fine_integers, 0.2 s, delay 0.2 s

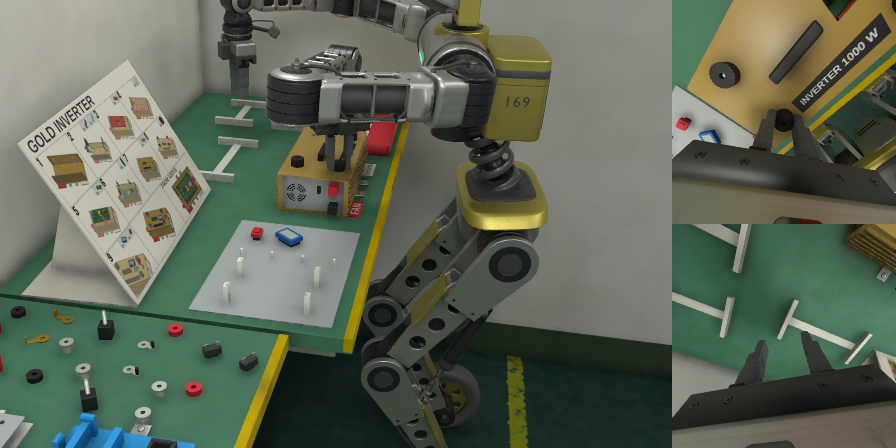R 511 -252 136, 0 0 -100, -48 87 0, 47. L 264 45 91, 0 0 -100, -93 -36 0, 23. Base. Camera 226 1440 710, 2 -88 -48, -100 -4 3
51106,-25224,13593,-7856,30401,66,4662,26382,4530,9108,25929,-17692,36,2334,0,0,0

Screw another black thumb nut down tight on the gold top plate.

51356,-24947,13539,-7847,30353,53,4662,26381,4636,9109,25548,-18237,41,0,-16,1,-2
